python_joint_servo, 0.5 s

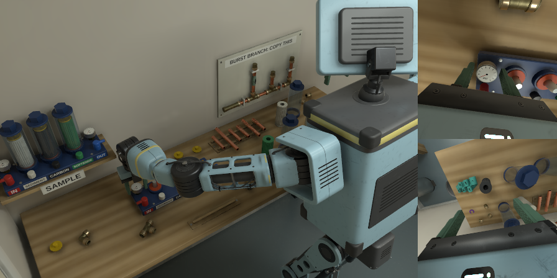R joints 108 65 -87 112 -82 98 -131, 402 -331 270, 0 1 -100, 0 100 1, 110. L joints 79 58 -79 50 85 -78 165, 489 603 59, -1 2 -100, -10 -99 -2, 56. Torso joints 509. Base. Camera -504 877 1190, 64 -39 -67, -54 -84 -2
right.servo_j([1.892, 1.129, -1.524, 1.961, -1.430, 1.714, -2.294])
right.gripper.move(0.110)
left.servo_j([1.371, 1.020, -1.382, 0.867, 1.486, -1.355, 2.881])
left.gripper.move(0.056)
torso.move(0.509)
base.move(0.000, 0.000, 0.000)

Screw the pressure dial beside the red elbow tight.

left.servo_j([1.373, 1.018, -1.382, 0.863, 1.485, -1.358, 2.887])
left.gripper.move(0.038)
